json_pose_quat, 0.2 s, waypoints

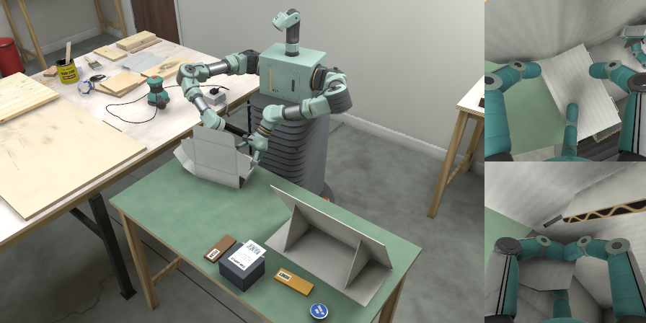R 577 -135 10, 31 -6 -95, -47 86 -21, 1, tips 0 -8 127, 4 2 127, -12 -3 136. L 540 52 105, 53 -27 -80, 8 -93 36, 68, tips 0 41 143, 36 -21 143, -42 -11 141. Base. Camera 1721 837 1236, -65 -44 -62, -53 85 -4
{"right": {"position": [0.577, -0.135, 0.010], "rotation": [0.144, -0.260, 0.952, -0.070], "gripper": 0.001, "thumb": [0.000, -0.008, 0.127], "index": [0.004, 0.002, 0.127], "middle": [-0.012, -0.003, 0.136]}, "left": {"position": [0.540, 0.052, 0.105], "rotation": [0.167, 0.946, 0.088, 0.266], "gripper": 0.068, "thumb": [0.000, 0.041, 0.143], "index": [0.036, -0.021, 0.143], "middle": [-0.042, -0.011, 0.141]}, "base": [0.000, 0.000, 0.000]}

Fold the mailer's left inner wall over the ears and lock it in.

{"right": {"position": [0.576, -0.140, -0.004], "rotation": [0.130, -0.253, 0.956, -0.072], "gripper": 0.011, "thumb": [0.000, 0.003, 0.120], "index": [-0.010, -0.005, 0.113], "middle": [0.023, -0.013, 0.101]}, "left": {"position": [0.541, 0.062, 0.119], "rotation": [0.180, 0.945, 0.092, 0.258], "gripper": 0.092, "thumb": [0.000, 0.043, 0.145], "index": [0.038, -0.022, 0.146], "middle": [-0.073, -0.025, 0.143]}}
